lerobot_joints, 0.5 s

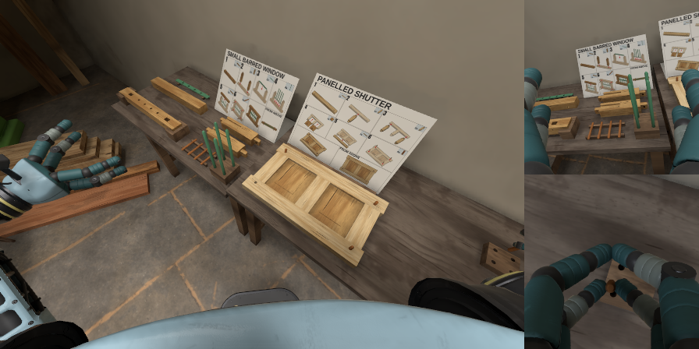R joints -28 31 72 84 55 -74 54, 207 -732 130, 48 -25 -84, -45 -89 1, 0, tips 19 -6 130, 19 7 130, -19 10 132, -19 -12 131. L joints -11 12 43 129 -87 74 -154, 436 315 362, 80 -60 -7, -60 -76 -25, 112, tips 19 66 131, 19 -66 131, -19 -66 131, -19 66 131. Torso joints 789. Base. Camera 122 -8 678, 56 -5 -83, -10 -100 0
{"right_j1.pos": -27.7, "right_j2.pos": 30.8, "right_j3.pos": 71.9, "right_j4.pos": 83.7, "right_j5.pos": 55.1, "right_j6.pos": -74.3, "right_j7.pos": 53.8, "right_grip.pos": 0, "right_thumb_x.pos": 18.6, "right_thumb_y.pos": -6.1, "right_thumb_z.pos": 130.2, "right_index_x.pos": 18.6, "right_index_y.pos": 7.1, "right_index_z.pos": 130.5, "right_middle_x.pos": -18.6, "right_middle_y.pos": 9.9, "right_middle_z.pos": 131.7, "right_ring_x.pos": -18.6, "right_ring_y.pos": -12.1, "right_ring_z.pos": 131.2, "left_j1.pos": -11.3, "left_j2.pos": 12.4, "left_j3.pos": 43.4, "left_j4.pos": 128.9, "left_j5.pos": -87.1, "left_j6.pos": 73.8, "left_j7.pos": -154.2, "left_grip.pos": 100, "left_thumb_x.pos": 18.6, "left_thumb_y.pos": 66.1, "left_thumb_z.pos": 131.0, "left_index_x.pos": 18.6, "left_index_y.pos": -66.1, "left_index_z.pos": 131.0, "left_middle_x.pos": -18.6, "left_middle_y.pos": -66.1, "left_middle_z.pos": 131.0, "left_ring_x.pos": -18.6, "left_ring_y.pos": 66.2, "left_ring_z.pos": 131.0, "t1.pos": 789.0, "forward.pos": 0.0, "left.pos": 0.0, "turn_left.pos": 0.0}

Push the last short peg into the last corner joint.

{"right_j1.pos": -30.1, "right_j2.pos": 14.9, "right_j3.pos": 63.5, "right_j4.pos": 111.5, "right_j5.pos": 50.5, "right_j6.pos": -77.2, "right_j7.pos": 61.7, "right_grip.pos": 0, "right_thumb_x.pos": 18.6, "right_thumb_y.pos": -4.2, "right_thumb_z.pos": 129.4, "right_index_x.pos": 18.6, "right_index_y.pos": 3.4, "right_index_z.pos": 128.7, "right_middle_x.pos": -18.6, "right_middle_y.pos": 2.7, "right_middle_z.pos": 129.1, "right_ring_x.pos": -18.6, "right_ring_y.pos": -5.8, "right_ring_z.pos": 128.9, "left_j1.pos": -11.3, "left_j2.pos": 12.4, "left_j3.pos": 43.4, "left_j4.pos": 128.9, "left_j5.pos": -87.1, "left_j6.pos": 73.8, "left_j7.pos": -154.2, "left_grip.pos": 100, "left_thumb_x.pos": 18.6, "left_thumb_y.pos": 66.1, "left_thumb_z.pos": 131.0, "left_index_x.pos": 18.6, "left_index_y.pos": -66.2, "left_index_z.pos": 131.0, "left_middle_x.pos": -18.6, "left_middle_y.pos": -66.2, "left_middle_z.pos": 131.0, "left_ring_x.pos": -18.6, "left_ring_y.pos": 66.2, "left_ring_z.pos": 131.0, "t1.pos": 789.0, "forward.pos": -0.1, "left.pos": 0.1, "turn_left.pos": 0.0}
